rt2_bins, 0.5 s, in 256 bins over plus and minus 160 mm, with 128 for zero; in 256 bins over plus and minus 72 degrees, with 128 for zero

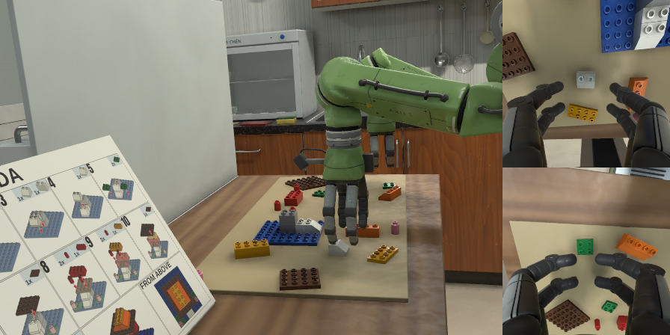R 397 -362 62, 0 0 -100, -15 99 0, 23, tips 18 -19 131, 18 20 131, -18 19 131, -18 -19 131. L 404 103 54, 0 0 -100, -3 -100 0, 67, tips 18 42 147, 18 -41 146, -18 -42 147, -18 41 147. Base. Camera 234 1015 366, 35 -92 -20, -94 -34 -8

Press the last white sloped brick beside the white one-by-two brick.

0 128 128 128 128 128 128 209 128 128 128 128 128 128 128 128 128 128 128 128 128 129 109 128 128 128 184 128 114 128 128 141 128 128 141 128 128 115 128 128 128 128
